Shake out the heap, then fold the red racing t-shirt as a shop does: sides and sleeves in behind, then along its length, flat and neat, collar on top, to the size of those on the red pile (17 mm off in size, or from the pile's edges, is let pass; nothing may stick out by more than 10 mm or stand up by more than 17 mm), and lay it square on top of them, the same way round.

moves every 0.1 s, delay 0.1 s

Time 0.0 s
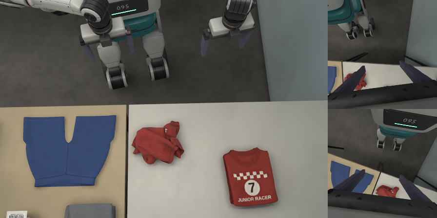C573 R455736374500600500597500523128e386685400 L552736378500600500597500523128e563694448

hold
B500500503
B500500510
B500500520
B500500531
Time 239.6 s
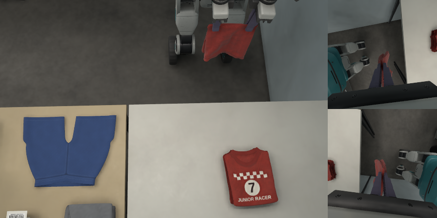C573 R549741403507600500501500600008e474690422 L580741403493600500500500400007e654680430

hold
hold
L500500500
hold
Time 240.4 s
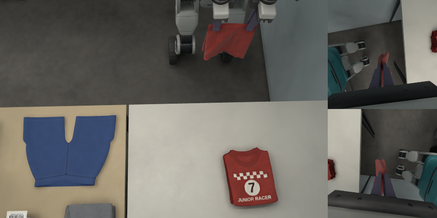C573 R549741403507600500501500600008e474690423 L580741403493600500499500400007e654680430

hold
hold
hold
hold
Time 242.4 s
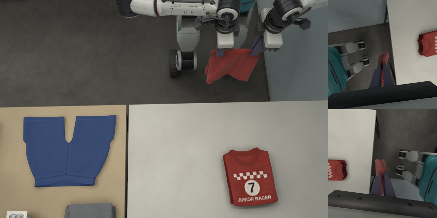C573 R551741370507600500500500600008e476690389 L582741370493600500500500400007e656680398

B565500503
B567500503
B568501503
B567501503
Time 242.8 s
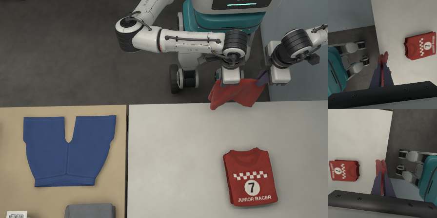C573 R554741340507600500499500600008e478690358 L584741340493600500501500400007e658680369

B565500503
B562500503
B558500502
B553500502
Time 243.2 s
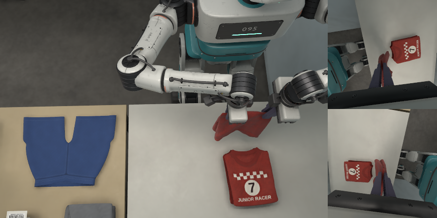C573 R556741311507600500498500600008e480690329 L587741312493600500502500400007e660680342

B547500502
B539500502
B531500501
B524500501
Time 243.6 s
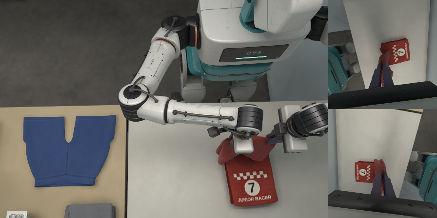C573 R558741293507600500497500600008e482690310 L588741294493600500503500400007e662680324

B515500501
B506500500
hold
hold
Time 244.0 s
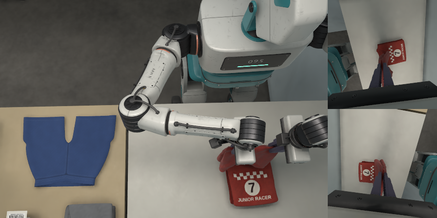C573 R558741289507600500497500600008e482690306 L589741290493600500503500400007e662680320

hold
hold
hold
hold
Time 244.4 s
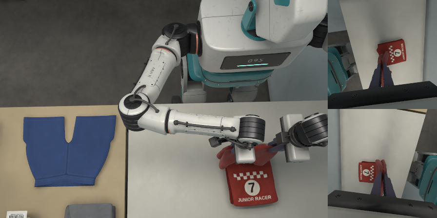C573 R558741289507600500497500600008e482690306 L589741290493600500503500400007e662680320

hold
hold
hold
hold
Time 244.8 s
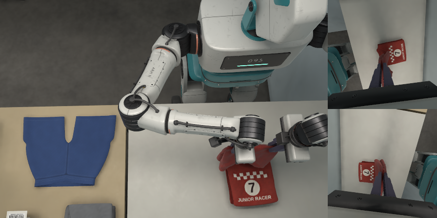C573 R558741289507600500497500600008e482690306 L589741290493600500503500400007e662680320

hold
hold
hold
hold
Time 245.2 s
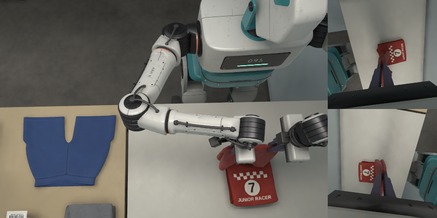C573 R558741289507600500497500600008e482690306 L589741290493600500503500400007e662680320

hold
hold
hold
hold
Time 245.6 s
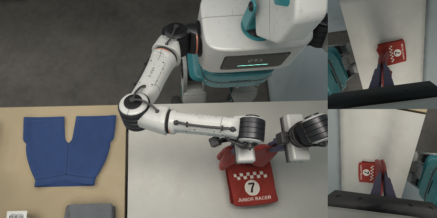C573 R558741289507600500497500600008e482690306 L589741290493600500503500400007e662680320

hold
hold
hold
hold
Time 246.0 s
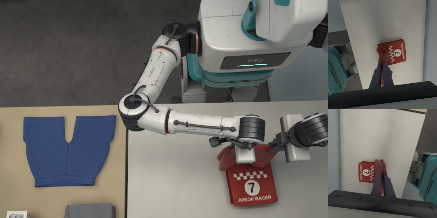C573 R558741289507600500497500600008e482690306 L589741290493600500503500400007e662680320

R501500501501499500500 L501500502501500500500
R502500503503499500500 L502500504503499500500
R504500504504499500500 L504500506505499500500
R505500505506498501500 L505500507506499501500
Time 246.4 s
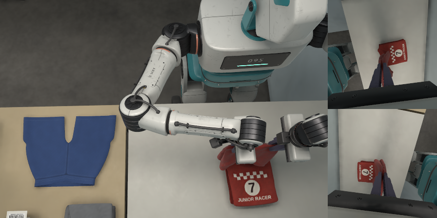C573 R559741290507600504496497600008e483690306 L590741292493600504503504400007e663681320

R506500507507498501500 L506500509507498501500
R506501509508498500500 L507500511508498500500
R506501509508497500500 L506501512508498500500
R505501509508497501500 L505501511508498500500
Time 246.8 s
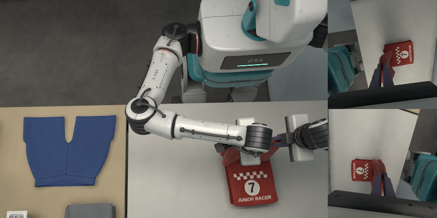C573 R562741294506599516493485599008e488692304 L592741296492599515506515401007e665683320

R506501509508498501500 L505501511509498500500
R505501509508498500500 L506501512509498501500
R504501510509498500500 L505502512509499501500
R505501511509498501500 L505502512508499500500
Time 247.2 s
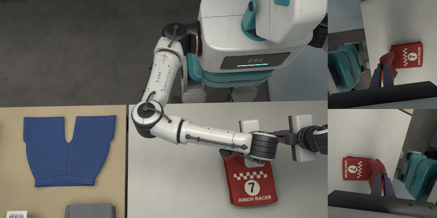C573 R564741298505596528490472596008e492694302 L595741301490596527508528404007e666686319

R505504512508498501500 L504504512508499500500
R504506513508499501500 L504506513509500501500e504505500
R504507513509500501500 L504508513509500501500
R504509513509500501500 L504509513509500501500
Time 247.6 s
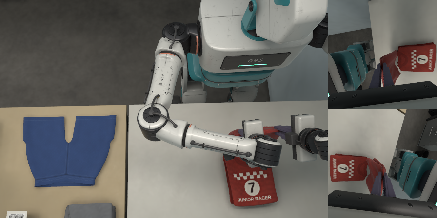C573 R566744304503591541489460591008e495698300 L596744307489591539508540409007e668688319

R502511510508500501500 L503510510508501501500
R501511506506500500500 L501511506506501501500
R500512504504500500500e500506499 L500512504504500500500
R500513503 L500513502
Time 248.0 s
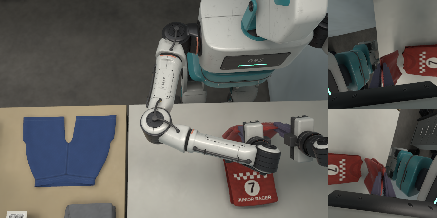C573 R567749307502587549489451587008e496702299 L597749310488587548507549413007e669693318

R500513501501500500500 L500513501501500500500
R499512500 L500512501
R500509500 L500509501
R500506501 L500506500
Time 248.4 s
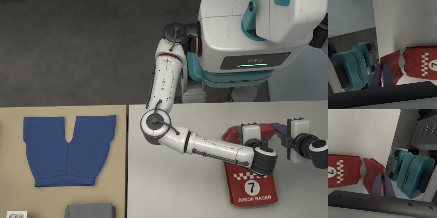C573 R567754307502587550489450586008e495705299 L597754311488587549507550414007e669696317

R500503500 L500503500
L500501500
R500500500
hold
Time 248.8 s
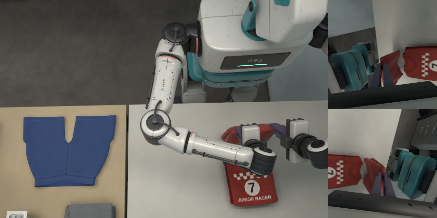C573 R567755307502587550489451586008e495705299 L597755311488587549507550413007e669696317

hold
R500500500501500500500
hold
hold
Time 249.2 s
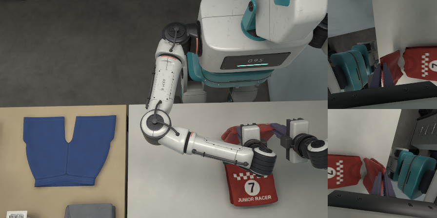C573 R567755307502586550490450586008e495705299 L597755311488587549507550413007e669696317

hold
hold
hold
hold
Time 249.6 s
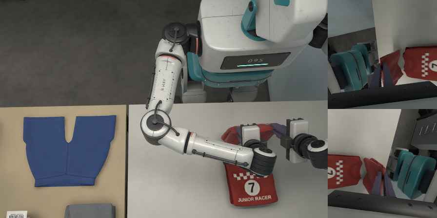C573 R567755307502586550489450586008e495705299 L597755311488587549507550413007e669696317

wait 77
R500500498 L500501497
R500501495 L501501494
R501502491 L501502492
R501503488 L501503489
